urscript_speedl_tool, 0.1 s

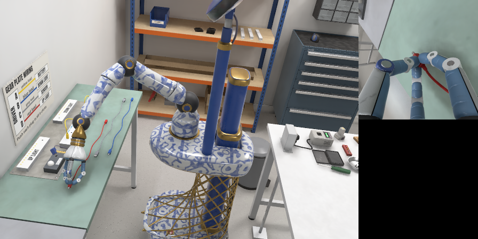R -367 1000 998, -6 73 -68, 7 68 73, 3, tips 0 -6 143, 11 3 145, -11 3 145. Base. Camera 1895, 5 55 84, 100 -9 0

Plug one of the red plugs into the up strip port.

speedl(in_tool([0.000, 0.000, 0.000, 0.00, 0.00, 0.00]), a=5)
rq_move(247)
set_thumb([0.000, -0.013, 0.009])
set_index([0.000, 0.000, 0.000])
set_middle([0.010, 0.003, 0.001])
set_base([0.000, 0.000, 0.00])
